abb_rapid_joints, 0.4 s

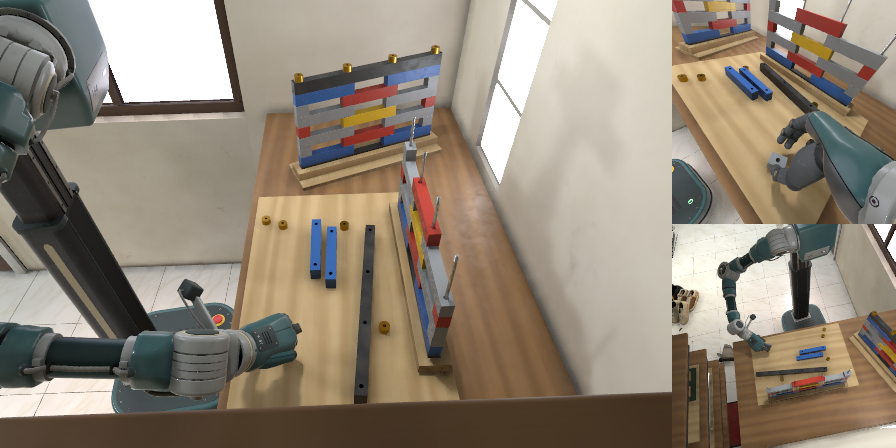R joints -32 55 21 97 99 -57 -33, 352 -380 73, -13 39 -91, 95 32 0, 33, tips 15 23 124, 24 71 125, 6 70 125, -10 40 66, -21 39 60. Torso joints 769. Base. Camera 417 -797 743, 11 71 -70, 99 -17 -2
MoveAbsJ [-32.5,54.6,21.3,97.1,98.8,-57.3,-32.8], vmax, fine, tool0;
g_MoveTo 32.6;
Set_thumb [14.6,22.9,123.8];
Set_index [23.7,70.8,125.1];
Set_middle [6.3,70.3,124.9];
Set_ring [-9.8,39.9,65.7];
Set_little [-21.0,39.0,59.5];
Set_torso [768.6];
Set_base [0.0,0.0,0.0];

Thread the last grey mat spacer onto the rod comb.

MoveAbsJ [-30.1,53.4,18.2,94.6,98.3,-56.6,-34.9], vmax, fine, tool0;
g_MoveTo 32.8;
Set_thumb [14.7,23.1,123.9];
Set_index [23.6,70.0,125.0];
Set_ring [-9.7,40.0,65.3];
Set_little [-20.8,38.9,59.6];
Set_base [0.1,0.1,0.0];
